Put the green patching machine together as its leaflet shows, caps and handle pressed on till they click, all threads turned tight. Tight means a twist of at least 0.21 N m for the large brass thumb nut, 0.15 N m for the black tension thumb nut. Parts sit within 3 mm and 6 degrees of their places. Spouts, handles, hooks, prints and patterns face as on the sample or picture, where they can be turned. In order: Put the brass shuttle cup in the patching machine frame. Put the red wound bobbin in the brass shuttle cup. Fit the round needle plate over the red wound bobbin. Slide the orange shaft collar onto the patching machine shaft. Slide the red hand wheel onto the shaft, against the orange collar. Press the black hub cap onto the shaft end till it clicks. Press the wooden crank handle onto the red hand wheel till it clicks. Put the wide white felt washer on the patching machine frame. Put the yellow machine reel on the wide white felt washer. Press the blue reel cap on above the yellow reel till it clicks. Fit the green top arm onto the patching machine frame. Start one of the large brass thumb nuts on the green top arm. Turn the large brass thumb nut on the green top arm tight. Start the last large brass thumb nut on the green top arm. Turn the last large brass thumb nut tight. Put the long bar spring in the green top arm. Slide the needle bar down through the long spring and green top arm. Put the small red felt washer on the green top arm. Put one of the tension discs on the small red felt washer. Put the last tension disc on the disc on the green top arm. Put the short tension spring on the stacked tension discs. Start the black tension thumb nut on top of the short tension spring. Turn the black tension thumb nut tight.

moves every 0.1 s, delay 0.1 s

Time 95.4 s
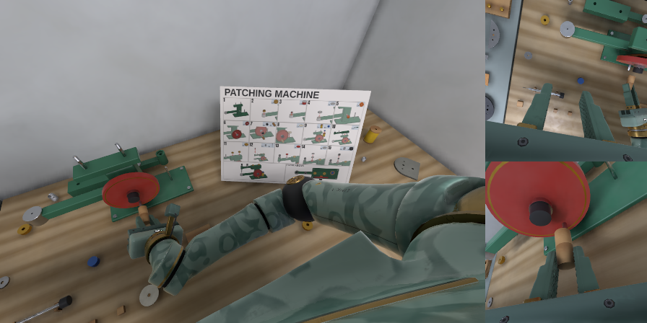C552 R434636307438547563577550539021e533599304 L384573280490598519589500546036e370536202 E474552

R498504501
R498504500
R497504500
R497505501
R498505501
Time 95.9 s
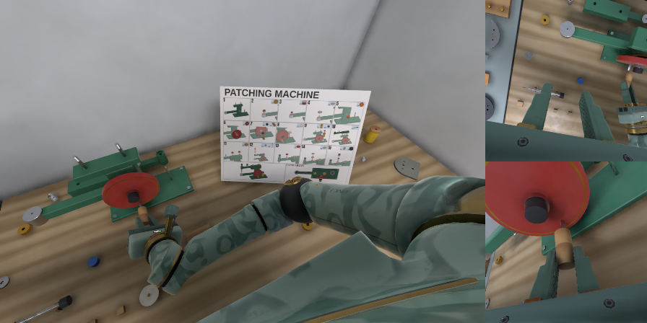C552 R432639308438546563577550539021e531599303 L384573280490598519589500546036e370536202 E474552

R498504501
R498504501
R498502502
R498500504
R498499505
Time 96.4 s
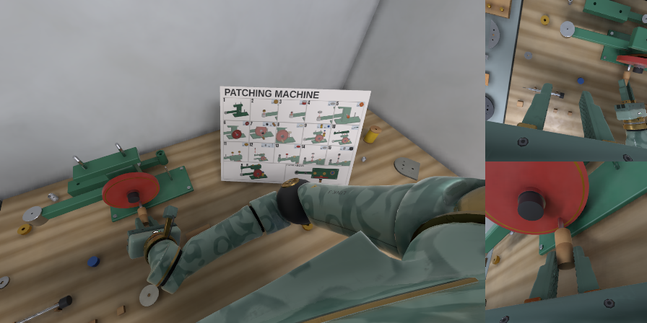C552 R431641309438546563577551539021e530599303 L384573280490598519589500546036e370536202 E474552

R498500505
R498500505
R498500505e496495504
R498500505
R497500505
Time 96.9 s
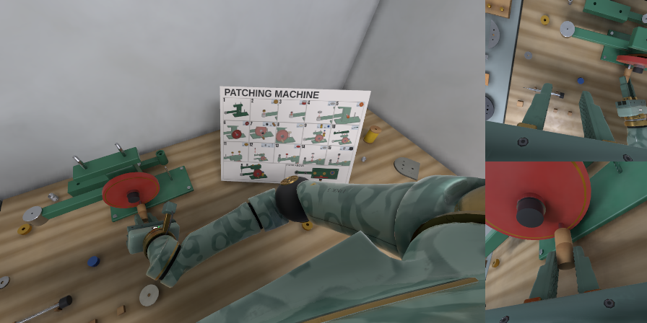C552 R430641312438546563577551539021e529597304 L383573280490598519589500546036e370536202 E474552

R498500505499500499500
R498500505
R498500505
R498500505
hold
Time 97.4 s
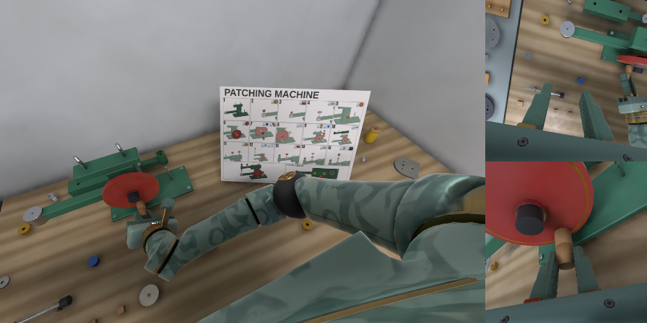C552 R428641314438547563577550539021e528596305 L383573280490598519589500546036e370536202 E474552

hold
R499500503
R498500505
R497500506
R497500507
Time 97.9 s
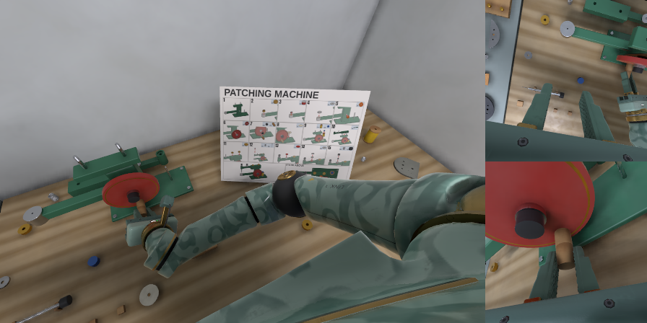C552 R428641315438547562577550539021e528596306 L383573280490598519589500546036e370536202 E474552

hold
hold
R500500502
R502499499
R502499498
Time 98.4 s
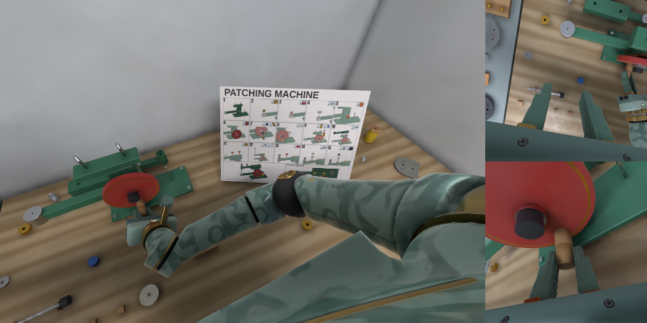C552 R428641315438548562577550539021e529596305 L384573280491598519589500546036e370536202 E474552

R501499498500501501510
hold
hold
hold
hold
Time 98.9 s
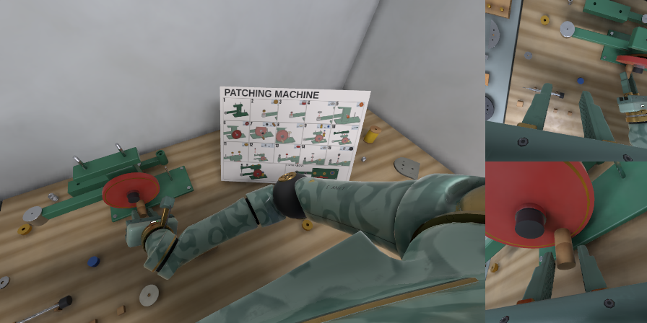C552 R428641314438547563577551538031e529597304 L383573280490598519589500546036e370536202 E474552

hold
hold
R504500491
R509499481e505506496
R514496472500499499500e508508494
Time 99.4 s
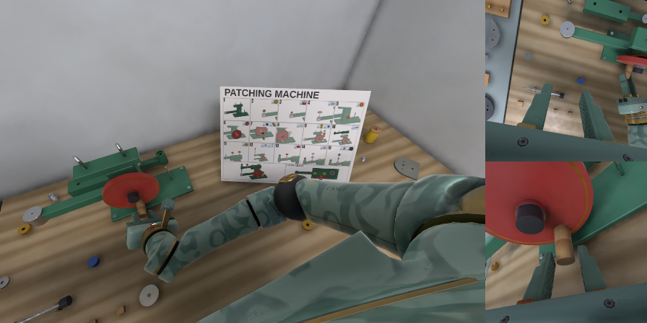C552 R430641310438547563577551538031e530598303 L384573280491598519589500546036e370536202 E474552

R515492467500498497533e508509492
R506488465500494489500
R494487467500489481500
R482488469499485476500
R477490471498483475500e463484495
